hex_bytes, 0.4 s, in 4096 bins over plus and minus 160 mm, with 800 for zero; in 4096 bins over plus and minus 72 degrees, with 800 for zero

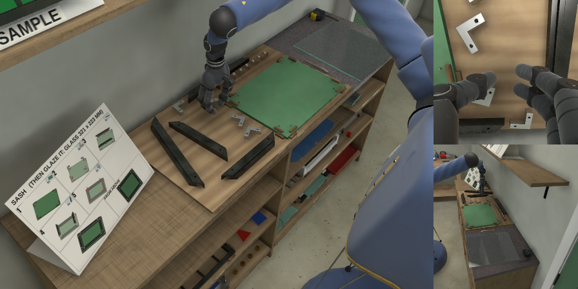R -5 1015 1161, 0 100 0, -74 0 -67, 24, tips 0 -24 177, 15 22 178, -15 22 178. Base. Camera 1124, 0 73 69, 100 0 0

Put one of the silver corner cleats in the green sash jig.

8058077FD800800800D568008008008008008008008008006CDACD804
